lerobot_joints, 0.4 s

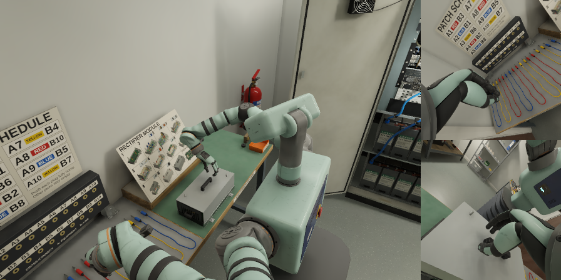R joints 87 50 -96 77 -89 120 5, 418 -206 140, -11 1 -99, -98 14 11, 32, tips 13 17 104, 20 62 105, 5 61 105. L joints 58 147 -52 130 132 -53 35, 300 443 370, 0 0 -100, -99 -17 0, 0, tips 12 -35 104, 20 -41 105, 5 -42 105. Torso joints 322. Base. Camera -121 598 995, 46 -68 -57, -85 -53 -4
{"right_j1.pos": 87.3, "right_j2.pos": 49.7, "right_j3.pos": -96.4, "right_j4.pos": 77.2, "right_j5.pos": -88.6, "right_j6.pos": 120.2, "right_j7.pos": 5.1, "right_grip.pos": 40, "right_thumb_x.pos": 12.6, "right_thumb_y.pos": 17.0, "right_thumb_z.pos": 103.8, "right_index_x.pos": 20.2, "right_index_y.pos": 62.1, "right_index_z.pos": 105.2, "right_middle_x.pos": 5.1, "right_middle_y.pos": 61.3, "right_middle_z.pos": 104.8, "left_j1.pos": 57.6, "left_j2.pos": 147.1, "left_j3.pos": -51.6, "left_j4.pos": 130.4, "left_j5.pos": 131.8, "left_j6.pos": -53.4, "left_j7.pos": 35.0, "left_grip.pos": 0, "left_thumb_x.pos": 12.4, "left_thumb_y.pos": -35.1, "left_thumb_z.pos": 103.8, "left_index_x.pos": 20.1, "left_index_y.pos": -41.3, "left_index_z.pos": 105.0, "left_middle_x.pos": 5.3, "left_middle_y.pos": -41.6, "left_middle_z.pos": 105.0, "t1.pos": 321.7, "forward.pos": 0.0, "left.pos": 0.0, "turn_left.pos": 0.0}

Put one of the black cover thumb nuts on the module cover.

{"right_j1.pos": 77.1, "right_j2.pos": 66.2, "right_j3.pos": -89.6, "right_j4.pos": 75.7, "right_j5.pos": -79.2, "right_j6.pos": 109.4, "right_j7.pos": 22.1, "right_grip.pos": 40, "right_thumb_x.pos": 12.7, "right_thumb_y.pos": 16.5, "right_thumb_z.pos": 103.8, "right_index_x.pos": 20.1, "right_index_y.pos": 62.6, "right_index_z.pos": 105.2, "right_middle_x.pos": 5.1, "right_middle_y.pos": 61.4, "right_middle_z.pos": 104.7, "left_j1.pos": 57.6, "left_j2.pos": 147.1, "left_j3.pos": -51.7, "left_j4.pos": 130.3, "left_j5.pos": 131.8, "left_j6.pos": -53.4, "left_j7.pos": 34.9, "left_grip.pos": 0, "left_thumb_x.pos": 11.5, "left_thumb_y.pos": -38.6, "left_thumb_z.pos": 102.2, "left_index_x.pos": 19.6, "left_index_y.pos": -39.8, "left_index_z.pos": 104.5, "left_middle_x.pos": 5.5, "left_middle_y.pos": -39.5, "left_middle_z.pos": 104.8, "t1.pos": 321.8, "forward.pos": 0.0, "left.pos": 0.0, "turn_left.pos": 0.0}
